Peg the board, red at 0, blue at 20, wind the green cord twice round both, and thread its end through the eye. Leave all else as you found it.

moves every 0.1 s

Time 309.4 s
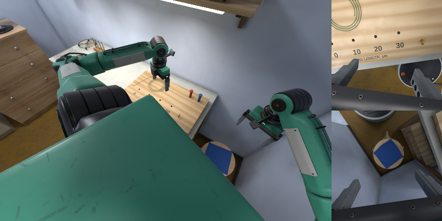C555 R591630309500600500440500580110e612611225 L493631387501600500560500420110e405585356

R500499498 L499499498
B500503502
B499512507
L499499500 B498524514
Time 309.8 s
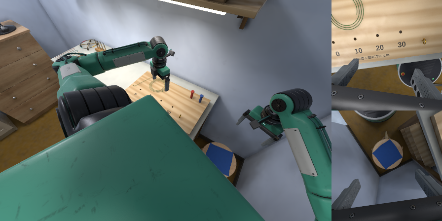C555 R590630309500600500440499580110e612611225 L492631387500600500560500420110e405585357

L497500502 B497536521
B496546527
B495555532
B495560535
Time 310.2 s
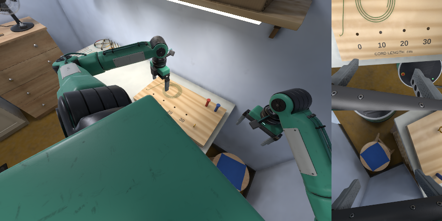C555 R590630309500600500440500580110e612611226 L493631387501600500560500420110e404585356

R499499499 B494562536
B494561536
B494559535
B495554532
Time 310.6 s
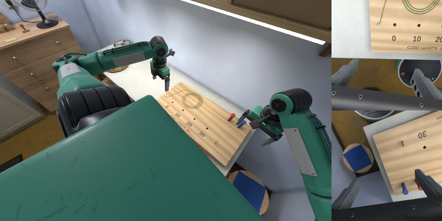C556 R591630309500600500440500580110e614611221 L493631386501600500560499420110e409585354

B496546527
B497536521
B498524515
B499512507
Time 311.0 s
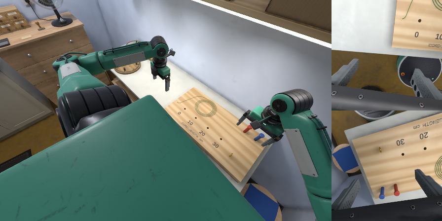C556 R592630308500600500440500580110e614611223 L494632386501600500560499420110e407584355

hold
hold
hold
hold
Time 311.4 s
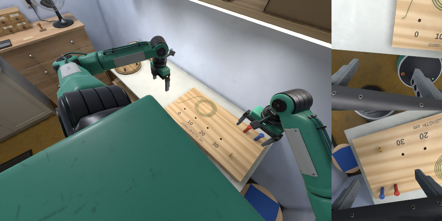C555 R591630309500600500440500580110e612611226 L493631387501600500560500420110e404584357

hold
hold
hold
hold
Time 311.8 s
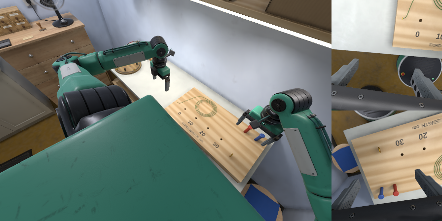C556 R591630309500600500440500580110e612611225 L493631386501600500560499420110e405585356

R511504493500501500460e512492491 L513503493500501500460
R521510488500503500460e523483481 L524507489500502500460
R530513485500504500460e527479475 L531508487500502500460e524501517
R530513484500504500468e525478475 L532508486500501500466e528527509
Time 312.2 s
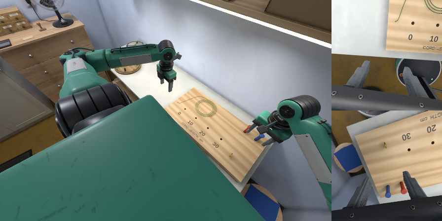C555 R600634305500600500443500582054e619606219 L503634383500600500559500419057e410582362

R530513484501504500500e524478475 L534510485500502499500e533541505
R534515481501504501500e520482473 L539511484500502499500
R541517479500505501500 L546513481500503500500
R545519477500506500500 L551513479501503500500e553538504
